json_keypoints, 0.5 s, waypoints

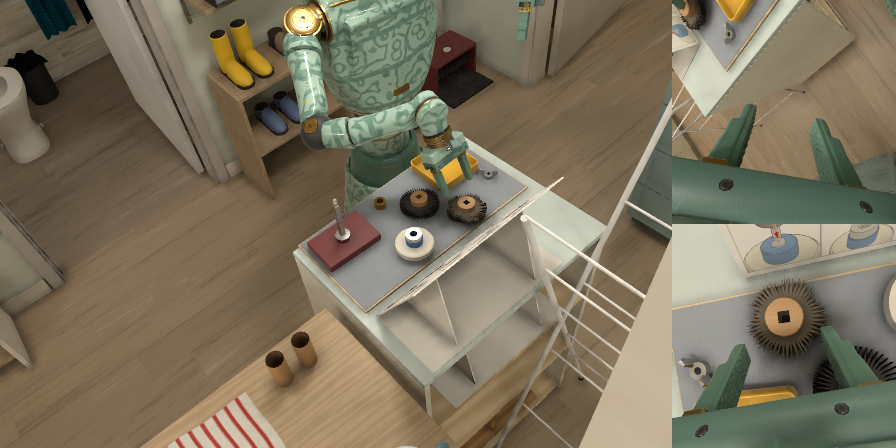R 598 -145 996, 43 7 -90, 14 -99 -1, 68. L 396 237 1145, 33 -38 -87, -56 66 -50, 52. Base. Camera 1413 -801 2113, -61 23 -76, 52 84 -15
{"right": {"points": [546.6, -153.5, 1103.8, 591.3, -101.7, 995.8, 604.0, -188.9, 995.2]}, "left": {"points": [356.9, 282.8, 1248.7, 376.1, 261.1, 1126.8, 416.3, 213.6, 1162.8]}, "base": [0.0, 0.0, 0.000]}

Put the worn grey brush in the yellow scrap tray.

{"right": {"points": [569.0, -153.8, 1079.1, 621.4, -99.5, 975.9, 637.0, -186.2, 975.8]}, "left": {"points": [357.0, 282.8, 1248.6, 376.2, 261.0, 1126.7, 416.3, 213.5, 1162.8]}, "base": [0.0, 0.1, 0.000]}
